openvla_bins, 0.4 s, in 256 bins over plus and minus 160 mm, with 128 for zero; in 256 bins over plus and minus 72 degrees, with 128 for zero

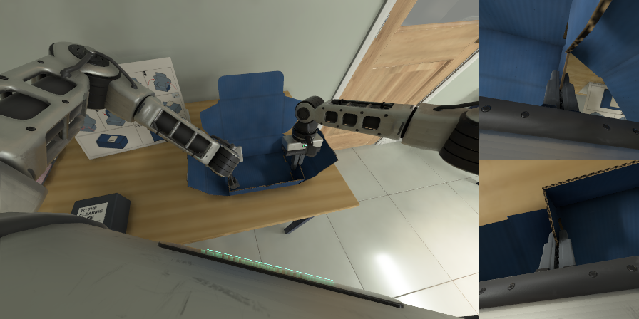R 199 23 567, 4 75 65, -99 13 -9, 3. L -59 -25 580, -10 -14 99, -99 13 -9, 2. Base. Head 12 56. Camera 537, 0 -56 -83

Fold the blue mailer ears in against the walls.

128 129 131 128 128 128 1 131 146 126 158 125 130 0 128 128 128 128 128
